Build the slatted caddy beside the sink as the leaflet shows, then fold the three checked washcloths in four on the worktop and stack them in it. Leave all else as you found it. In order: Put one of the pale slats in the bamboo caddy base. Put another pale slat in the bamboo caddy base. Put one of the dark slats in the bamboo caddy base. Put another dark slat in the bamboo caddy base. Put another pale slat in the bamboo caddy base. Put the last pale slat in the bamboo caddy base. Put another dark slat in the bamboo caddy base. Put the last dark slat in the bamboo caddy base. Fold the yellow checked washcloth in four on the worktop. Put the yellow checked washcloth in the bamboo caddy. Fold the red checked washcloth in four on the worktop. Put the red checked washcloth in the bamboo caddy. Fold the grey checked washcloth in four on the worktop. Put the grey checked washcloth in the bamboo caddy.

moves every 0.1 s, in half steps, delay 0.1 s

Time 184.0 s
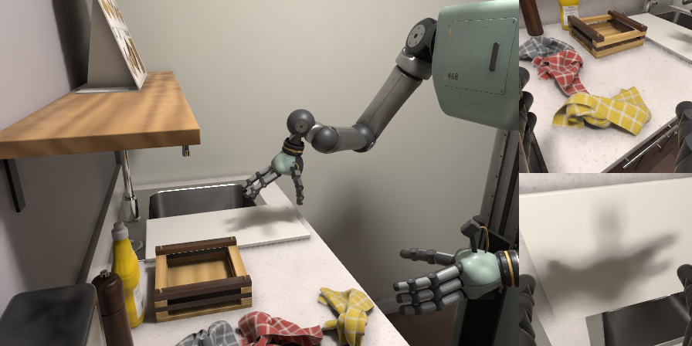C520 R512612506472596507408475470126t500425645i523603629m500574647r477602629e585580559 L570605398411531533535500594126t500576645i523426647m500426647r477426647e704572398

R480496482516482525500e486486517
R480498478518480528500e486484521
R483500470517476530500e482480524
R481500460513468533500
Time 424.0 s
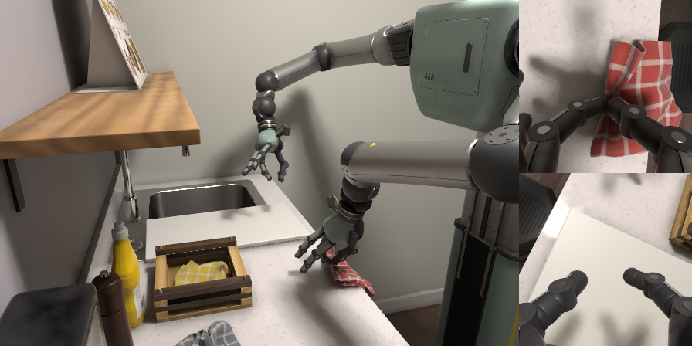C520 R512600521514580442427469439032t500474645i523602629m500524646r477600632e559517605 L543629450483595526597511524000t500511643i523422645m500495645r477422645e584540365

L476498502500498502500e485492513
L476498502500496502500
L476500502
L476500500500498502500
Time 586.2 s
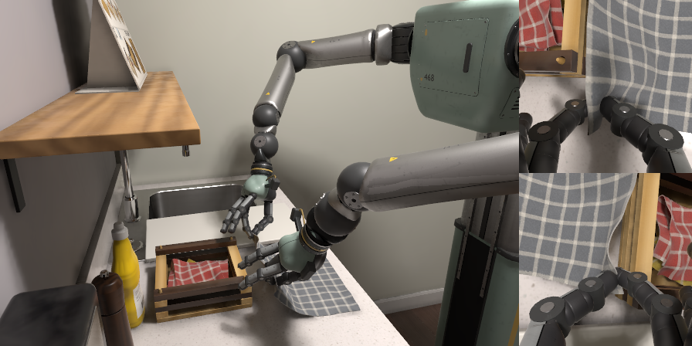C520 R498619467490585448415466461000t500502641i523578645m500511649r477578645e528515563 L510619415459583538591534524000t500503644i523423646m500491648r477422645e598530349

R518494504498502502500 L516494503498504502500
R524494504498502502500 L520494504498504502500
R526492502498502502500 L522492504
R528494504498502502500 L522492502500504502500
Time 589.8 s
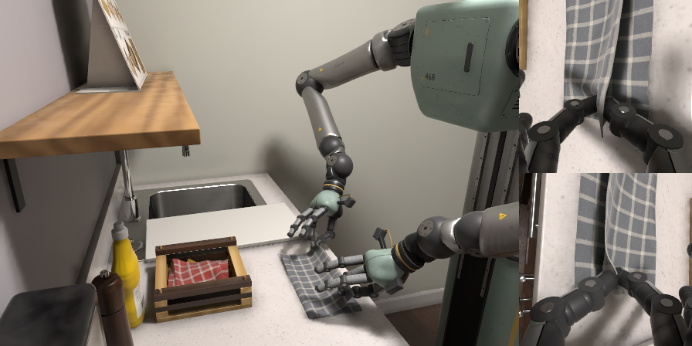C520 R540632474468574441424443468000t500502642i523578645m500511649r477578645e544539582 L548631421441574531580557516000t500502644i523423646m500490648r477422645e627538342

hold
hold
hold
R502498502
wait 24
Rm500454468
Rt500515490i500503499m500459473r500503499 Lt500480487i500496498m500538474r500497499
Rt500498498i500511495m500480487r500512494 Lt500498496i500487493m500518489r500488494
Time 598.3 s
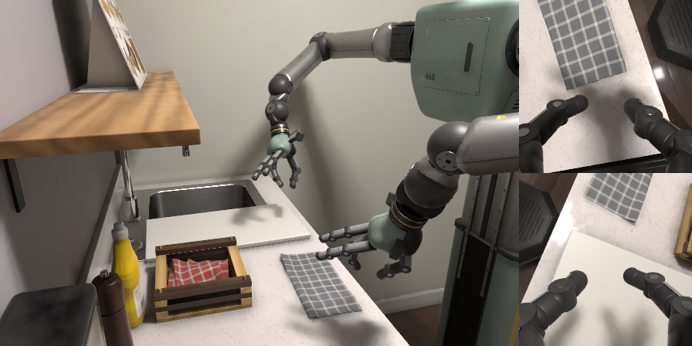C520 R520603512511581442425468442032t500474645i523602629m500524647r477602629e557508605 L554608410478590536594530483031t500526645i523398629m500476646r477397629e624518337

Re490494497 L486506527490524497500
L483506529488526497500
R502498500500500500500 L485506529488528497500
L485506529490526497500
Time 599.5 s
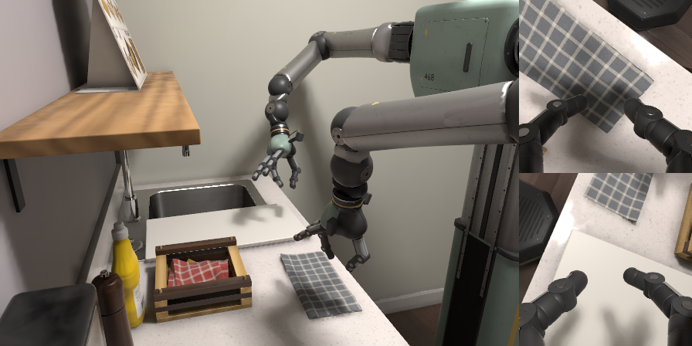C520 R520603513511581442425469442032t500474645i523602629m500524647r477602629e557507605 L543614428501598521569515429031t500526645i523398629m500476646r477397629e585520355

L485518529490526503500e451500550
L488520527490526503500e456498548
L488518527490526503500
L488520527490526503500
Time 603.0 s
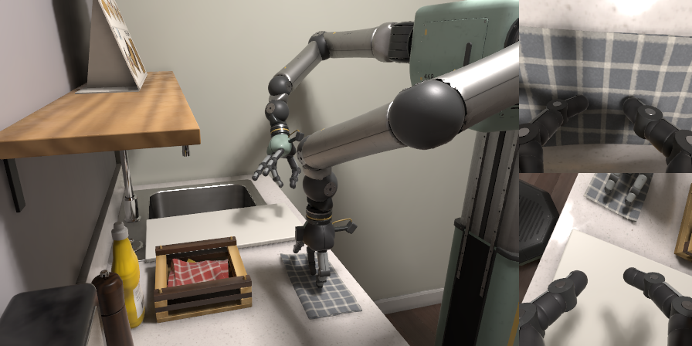C520 R520603513511581442425469442032t500474645i523602629m500524647r477602629e557507605 L534636445500600500520500402031t500526645i523398629m500476646r477397629e563528387

L502502498
L504502498m500499500
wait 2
L502502498t500499500m500500501
Lt500496500m500503501
hold
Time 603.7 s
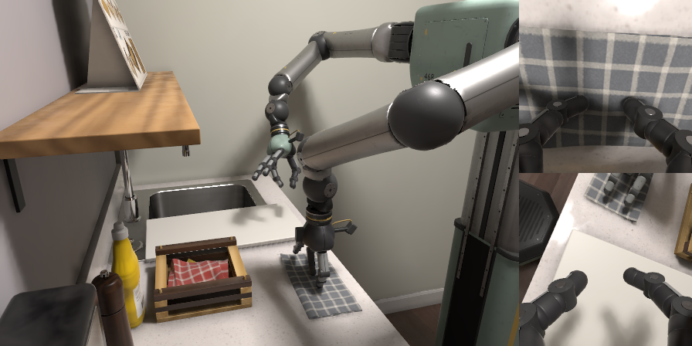C520 R520603513511581442425469442032t500474645i523602629m500524647r477602629e557507605 L534636445500600500520500402030t500525645i523398629m500477646r477397629e563529387

Lt500496500m500504500
Lt500496500m500505500
Lt500496500
Lt500496500m500504500
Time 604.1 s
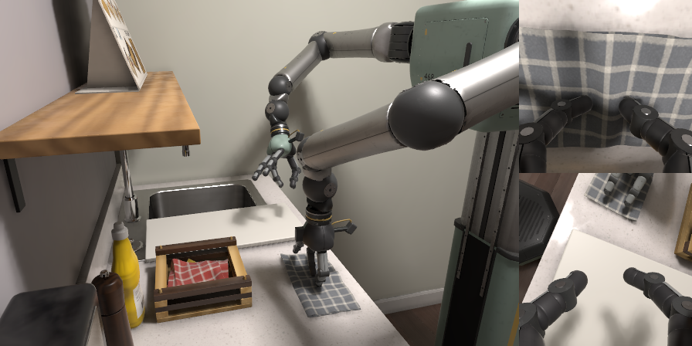C520 R520603513511581442425469442032t500474645i523602629m500524647r477602629e557507605 L534636445500600500520500402022t500521645i523398629m500481646r477397629e563529387

Lt500496500m500504500
Lt500496500m500504500
Lt500496500m500504500
Lt500496500m500504500
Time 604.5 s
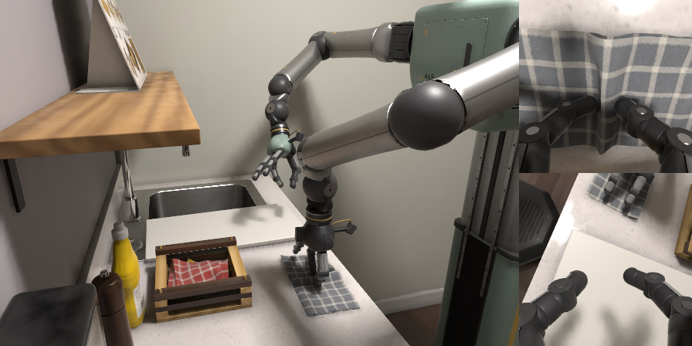C520 R520603513511581442425469442032t500474645i523602629m500524647r477602629e557507605 L534636445500600500520500402014t500517645i523398629m500486646r477397629e563529387

Lt500496500m500504500
Lt500496500m500504500
Lt500496500m500504500
Lt500496500m500504500
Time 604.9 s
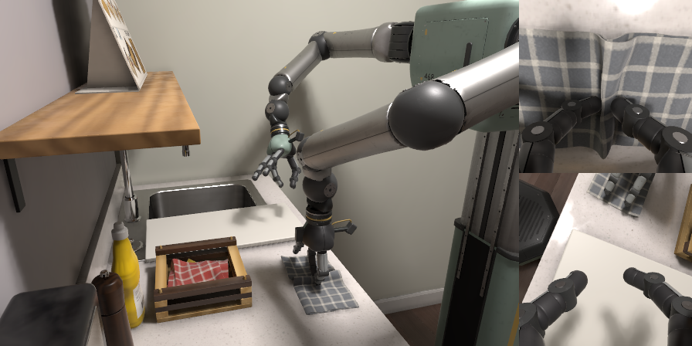C520 R520603513511581442425469442032t500474645i523602629m500524647r477602629e557507605 L534636445500600500520500402006t500513645i523398629m500490646r477397629e563529387

Lt500496500m500504500
Lt500496500m500504500
Lt500497500m500505500
Lt500500499m500505500
Lt500495498m500508497r500501500
Lt500484492i500505504m500523487r500505504
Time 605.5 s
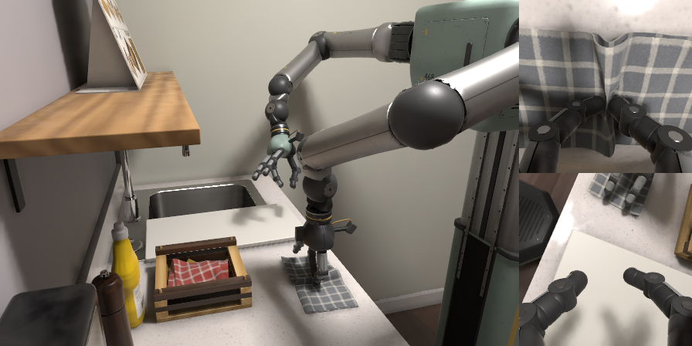C520 R520603513511581442425469442032t500474645i523602629m500524647r477602629e557507605 L534636445500600500520500402001t500512645i523398629m500492647r477397629e563528387

Lt500474486i500506505m500534476r500506505
Lt500471484i500506505m500538472r500506505
Li500506505r500506505
Li500506505r500507505
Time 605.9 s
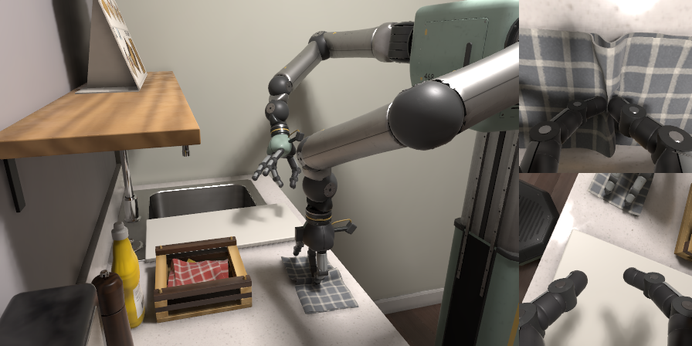C520 R520603513511581442425469442032t500474645i523602629m500524647r477602629e557507605 L534636445500600500520500402000t500511645i523403633m500494646r477403634e563529387

Li500507505r500507504
Li500507504r500507504
Li500504503r500507504
Li500505503r500506504
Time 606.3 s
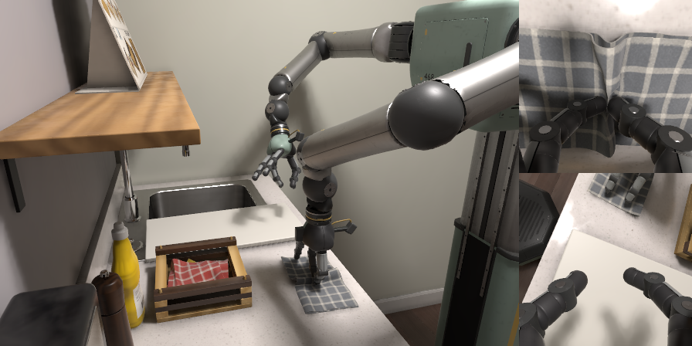C520 R520603513511581442425469442032t500474645i523602629m500524647r477602629e557507605 L534636445500600500520500402000t500511645i523411640m500494646r477411639e563529387

Li500505503r500506503
Li500502501r500507503
L504502496i500502501r500506503
Li500502501
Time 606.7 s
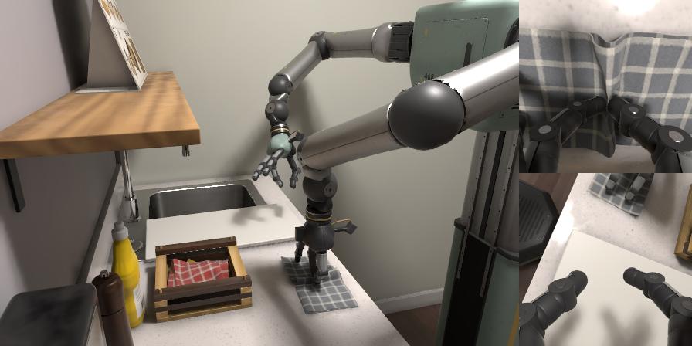C520 R520603513511581442425469442032t500474645i523602629m500524647r477602629e557507605 L534636445500600500520500402000t500511645i523415642m500494646r477420644e563529387

hold
Li500502501
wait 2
Li500501500
hold
Li500502501
Li500503501
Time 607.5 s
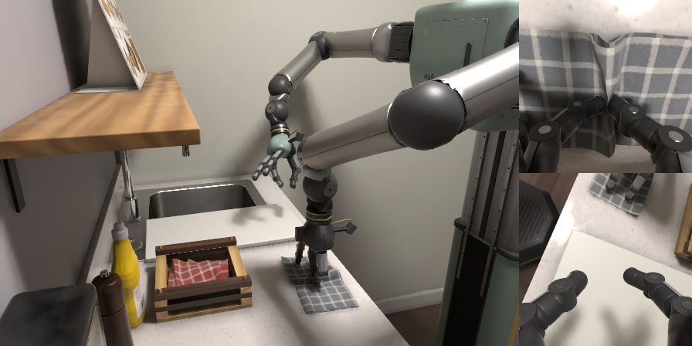C520 R520603513511581442425469442032t500474645i523602629m500524647r477602629e557507605 L534636445500600500520500402000t500511645i523421645m500494646r477423645e563529387

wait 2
L504498496i500501500
L504496496
L502490498
L502484500e496486500
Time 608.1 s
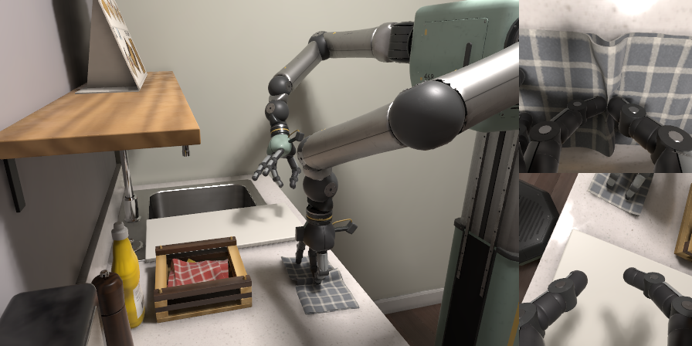C520 R520603513511581442425469442032t500474645i523602629m500524647r477602629e557507605 L534635445500600500520500402000t500511645i523423645m500494646r477423645e563528387

L502482500e496484500
L502484498
L502482498
L504482498
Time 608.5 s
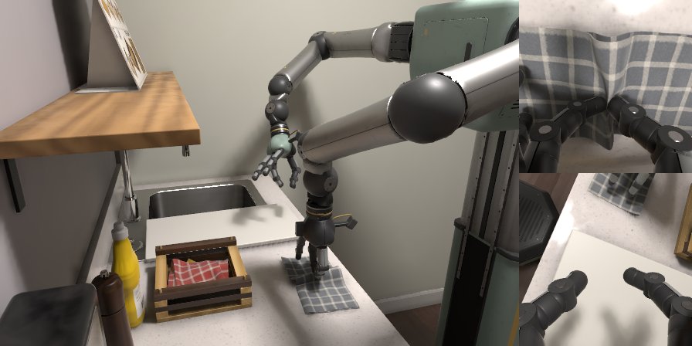C520 R520603513511581442425469442032t500474645i523602629m500524647r477602629e557507605 L534632445500600500520500402000t500511645i523423645m500494646r477423645e563525386

L504480498
L502480498
L502478500
L502480500
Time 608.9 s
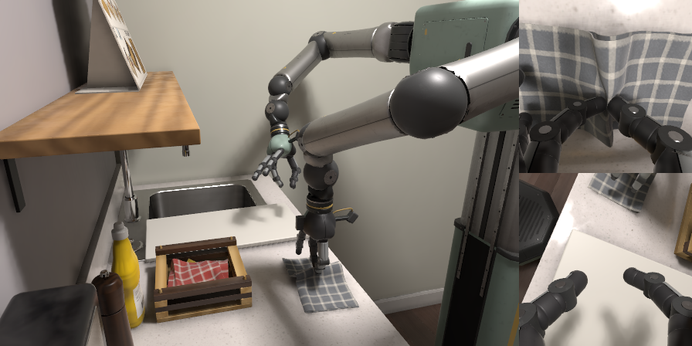C520 R520603513511581442425469442032t500474645i523602629m500524647r477602629e557507605 L534628445500600500520500402000t500511645i523423645m500494646r477423645e563524385

L502484498
L502488498
L502492498
hold
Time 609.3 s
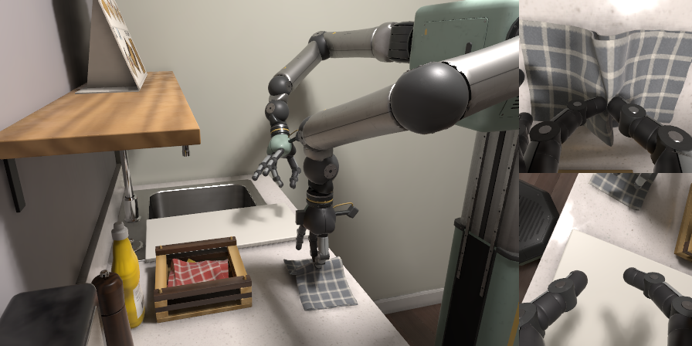C520 R520603513511581442425469442032t500474645i523602629m500524647r477602629e557507605 L534625445500600500520500402000t500511645i523423645m500494646r477423645e563522385

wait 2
L504496498
L504492498
L502486498
L502480498
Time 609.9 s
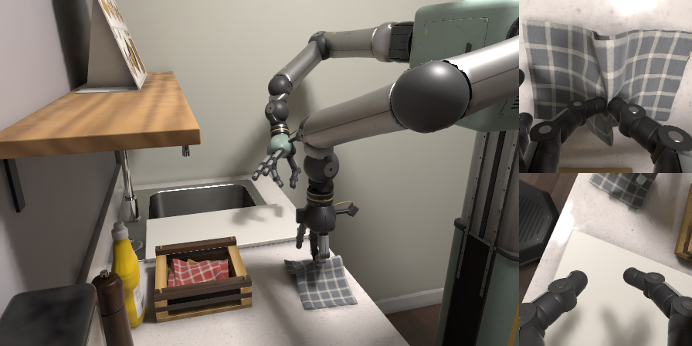C520 R520603513511581442425469442032t500474645i523602629m500524647r477602629e557507605 L534624445500600500520500402000t500511645i523423645m500494646r477423645e563521384

L502476498
L504474498
L504472500e496476500
L502472500e494470503
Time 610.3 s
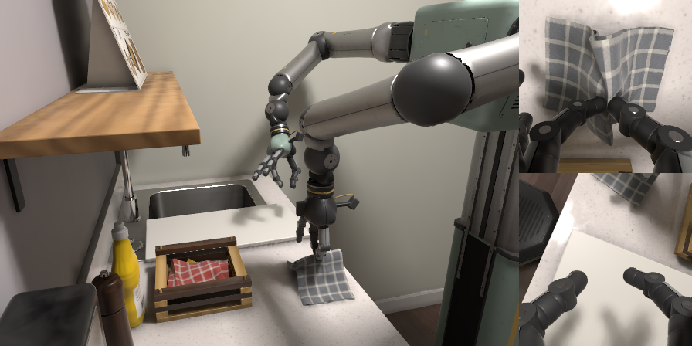C520 R520603513511581442425469442032t500474645i523602629m500524647r477602629e557507605 L534619445500600500520500402000t500511645i523423645m500494646r477423645e563519383

L502472498e496468500
L504472498500498498500e496470502
L504470498e498476500
L502468498502496500500e500480496
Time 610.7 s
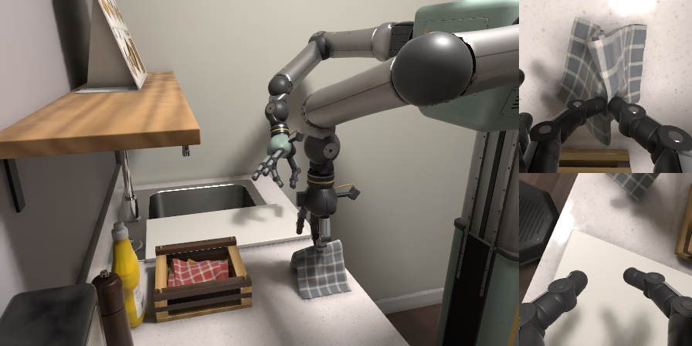C520 R520603513511581442425469442032t500474645i523602629m500524647r477602629e557507605 L534612445500600500520500402000t500511645i523423645m500494646r477423645e562511383

L502468498502494500500e500472496
L504470498502494498500e496462502
L506470499502492498500e498468498
L508472499502490498500e503480494
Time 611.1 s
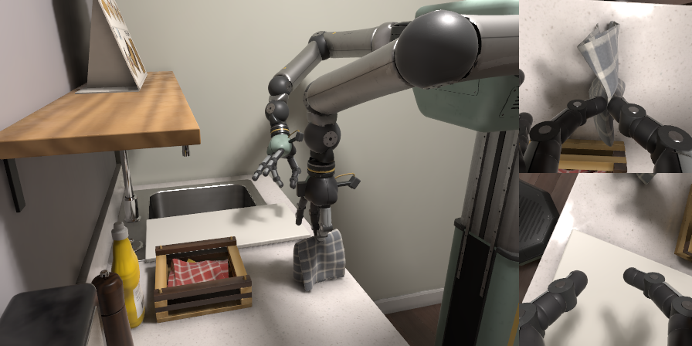C520 R520603513511581442425469442032t500474645i523602629m500524647r477602629e557507605 L534607445501600502524501403000t500511645i523423645m500494646r477423645e562506383

L512480499502486498500
L514486497504482498500
L516488497506480497500
L518492498506478497500
